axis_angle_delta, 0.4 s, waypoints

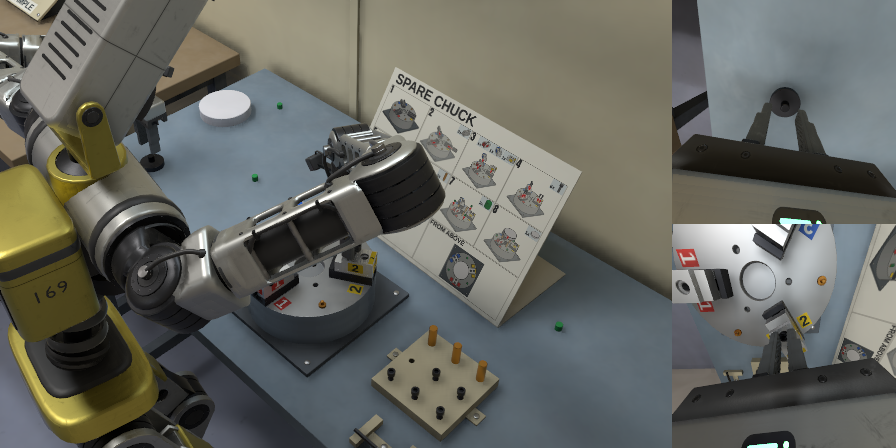R 387 -119 142, 0 0 -100, 93 37 0, 10. L 272 455 57, 0 0 -100, 16 -99 0, 34. Base. Camera -145 -853 1032, 41 61 -68, 82 -57 -1

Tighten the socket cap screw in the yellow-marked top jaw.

right position: 0.0 0.0 0.0; rotation: 0.00 0.00 1.00 11.5; gripper: 2.2
left position: 0.0 0.0 0.0
base: 0.0 0.0 0.0
